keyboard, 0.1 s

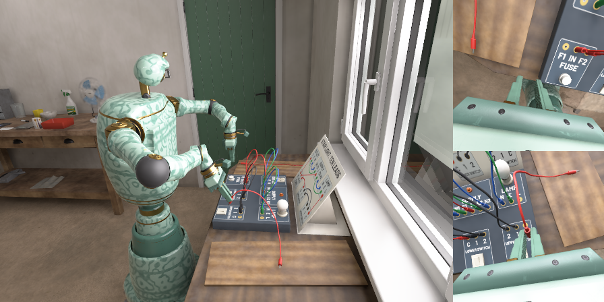R -27 573 937, 50 86 -9, -16 -1 -99, 10. L -6 598 1378, 3 100 -1, -15 0 -99, 26. Base. Camera 717, -2 37 93, 100 7 0

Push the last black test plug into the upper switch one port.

R> d7 f11 w2 k1 l6 x10 L> d10 f3 w23 i1 j4
